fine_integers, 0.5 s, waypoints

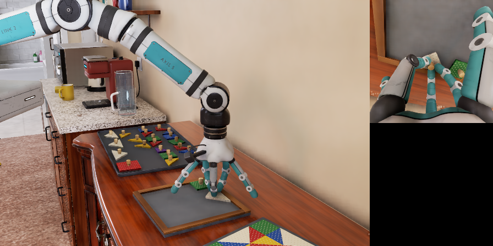R 742 57 31, 0 0 -100, -6 100 0, 14, tips 0 -14 147, 104 -34 137, 9 12 147, -10 13 147, -104 -34 137. Camera 875 -911 499, -21 94 -28, 98 21 -1
74203,5717,3063,1021,-31399,61,1415,0,-1428,14690,10360,-3369,13657,864,1193,14702,-956,1310,14663,-10399,-3393,13676

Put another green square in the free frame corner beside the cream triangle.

73853,6154,5828,1019,-31395,60,3175,0,-2348,14692,11167,-3602,13010,1373,1904,14702,-1440,1901,14642,-11148,-3597,13032
